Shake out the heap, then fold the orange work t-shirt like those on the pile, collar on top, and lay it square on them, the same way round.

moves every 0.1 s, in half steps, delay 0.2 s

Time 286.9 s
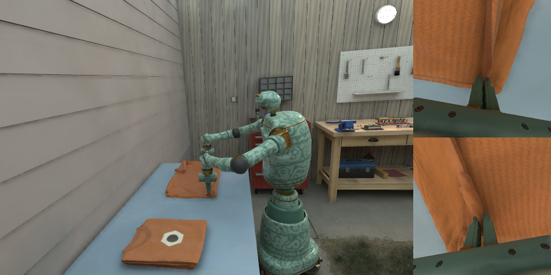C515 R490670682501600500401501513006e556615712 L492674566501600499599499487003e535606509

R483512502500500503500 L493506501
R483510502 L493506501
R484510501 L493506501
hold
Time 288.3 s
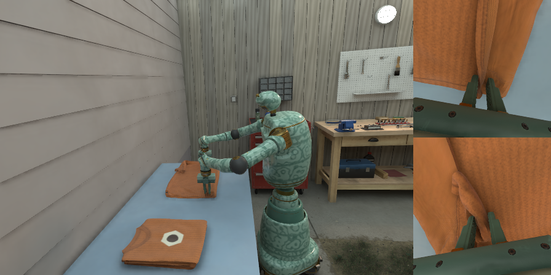C515 R485675683500600500401500513030e553617706 L489676566501600500599499487020e534608511

hold
hold
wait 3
R494492500 L493494501501500501500
R487484501 L483490502
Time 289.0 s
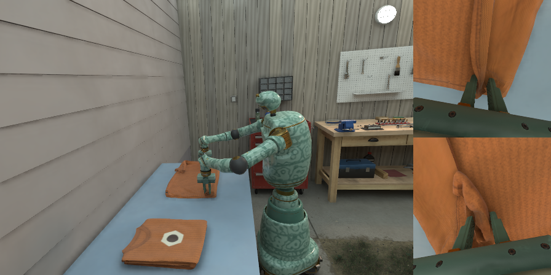C515 R485675683500600500401500513030e553617706 L489677566501600500599499487020e534608511

R480474502 L473486503
R473466506 L466484505
R469458508501500501500 L459480506
R471452508501500501507 L457474504500500503507
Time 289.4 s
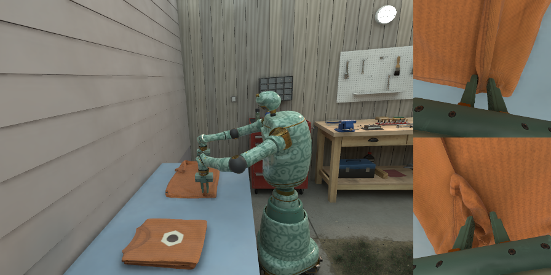C515 R481671683500600499401500513030e551615704 L485674567500600500599500487020e533607513

R477448508 L462464503
R486446511500500500507 L466456505500500500506
R491444514 L470450503
R494444514500502500506 L473442503500500500505
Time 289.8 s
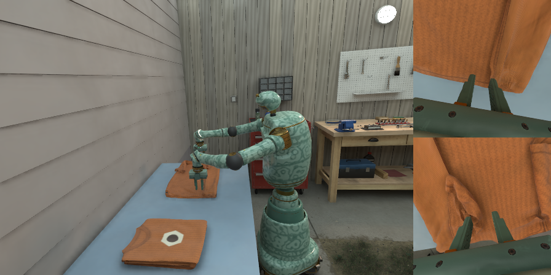C515 R475659685500600500401500512044e546607700 L475667568500600500599500487033e529604520

R495444515 L476440501
R495446515 L476442501
R494450517 L476444501
R492452518 L479444501
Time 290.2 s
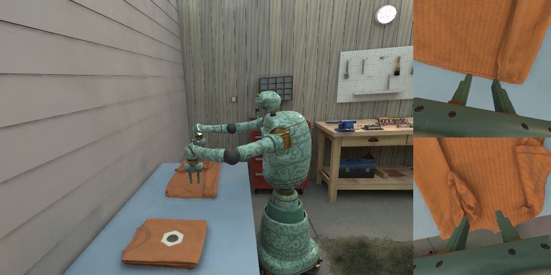C515 R474647689500600499401500513050e545600700 L469654568500600500599500487038e526597524

R495452518 L480444499
R497454520 L479444498
R497454523 L477444499
R497454523503500500500 L479444501
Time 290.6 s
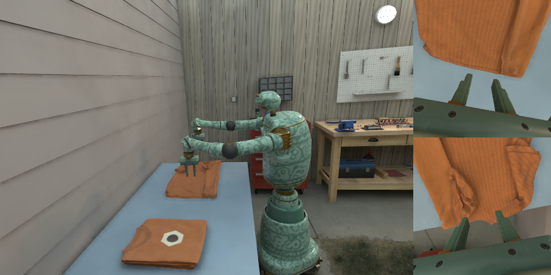C515 R472638692500600499401500513050e544595699 L464644568500600500599500487038e525593527

R497456523 L482444498
R498458524 L482444498
R498462524 L483448497
R498470521 L487454498
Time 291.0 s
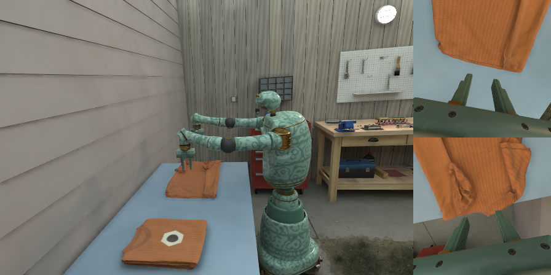C515 R471627698500600500401500513050e542587696 L459630568500600500599500487038e523584535

R498478516 L492466497
R500484511 L496476498
R500490506 L499488499
L500496500
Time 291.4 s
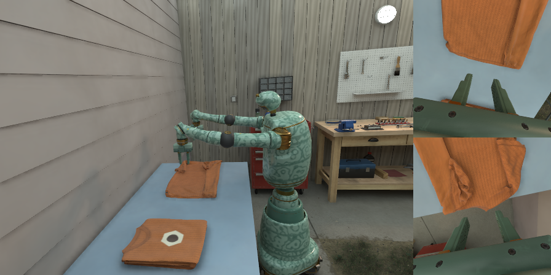C515 R471623701500600500401500513050e541582693 L456623567500600500599500487038e523581540

hold
hold
R504506493
R508514485500500500505
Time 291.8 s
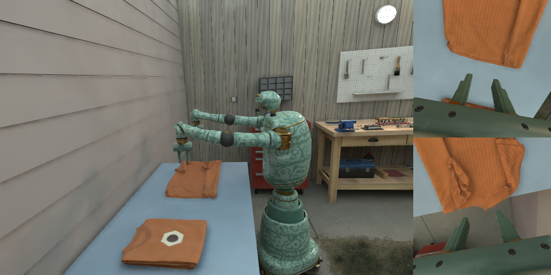C515 R471622702500600500401500513050e541581691 L456622567500600500599500487038e523580541

R513524479
R515532472499500501505
R519540465
R521544461499500499505
